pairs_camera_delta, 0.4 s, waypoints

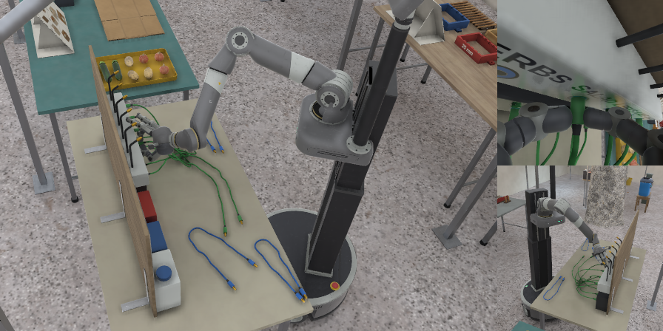R -440 -93 2008, -85 3 52, -15 -97 -20, 7, tips 0 -19 156, 30 99 175, 0 11 159, -30 105 172. Base. Camera 2454, 9 -68 -73

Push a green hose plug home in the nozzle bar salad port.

position x=+3 y=+0 z=-1 rotation rx=+0.1 ry=-0.1 rz=+0.1 grip=-7 thumb thumb_x=+0 thumb_y=+17 thumb_z=-10 index index_x=+0 index_y=+0 index_z=+0 middle middle_x=+0 middle_y=-29 middle_z=-20 ring ring_x=+0 ring_y=+4 ring_z=-3 | base forward=+0 left=+0 turn_left=+0.1
